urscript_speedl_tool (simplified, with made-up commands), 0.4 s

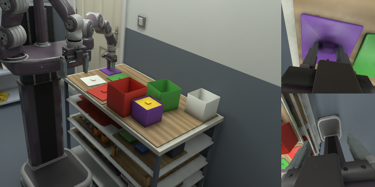R -254 480 1077, 0 100 0, -75 0 -66, 94. L -169 809 1943, 0 100 0, 65 0 -76, 48. Base. Camera 1619, 4 46 89, 100 -9 0

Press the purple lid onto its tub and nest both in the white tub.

right: speedl(in_tool([0.000, 0.000, 0.000, 0.00, 0.00, 0.00]), a=5)
right: rq_move(0)
left: speedl(in_tool([0.002, 0.001, 0.001, 0.00, 0.00, 0.00]), a=5)
left: rq_move(234)
set_base([0.000, 0.000, 0.000])
